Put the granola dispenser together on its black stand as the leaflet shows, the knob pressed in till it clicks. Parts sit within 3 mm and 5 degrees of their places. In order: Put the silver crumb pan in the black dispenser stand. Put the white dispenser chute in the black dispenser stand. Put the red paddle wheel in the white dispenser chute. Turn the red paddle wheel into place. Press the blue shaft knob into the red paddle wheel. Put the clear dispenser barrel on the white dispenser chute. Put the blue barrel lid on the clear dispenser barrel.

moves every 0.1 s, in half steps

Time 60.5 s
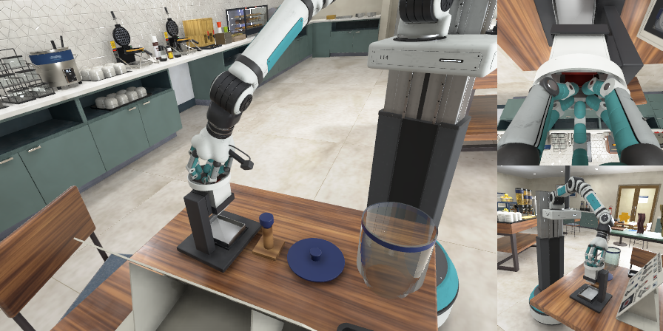C529 R461592411459587526409460489018t500483646i517495646m510514646r490513646l483494646e559485445

R502490502
R504482500
R508472499t500499500
R508460497
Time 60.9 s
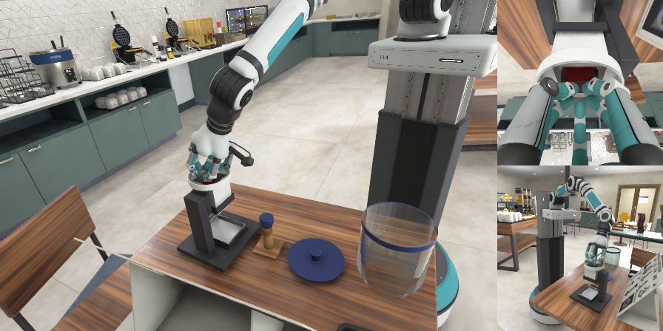C529 R462589411459587526409460489019t500482646i517495646m510514646r489514647l483494647e560482445

R508452497
R508456497
R506468499
R504482500
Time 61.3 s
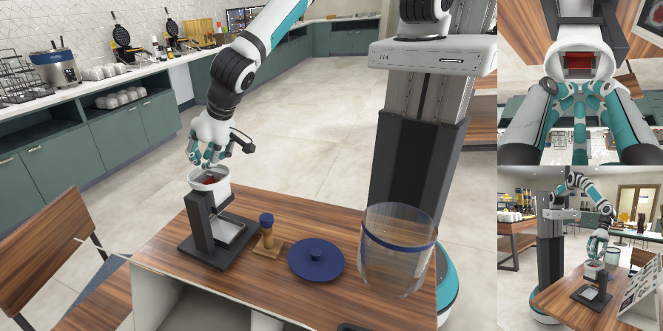C529 R463580410459587526409460489019t500482646i517495646m510514646r489514647l483494647e562476446

R502492502
hold
hold
R500516504
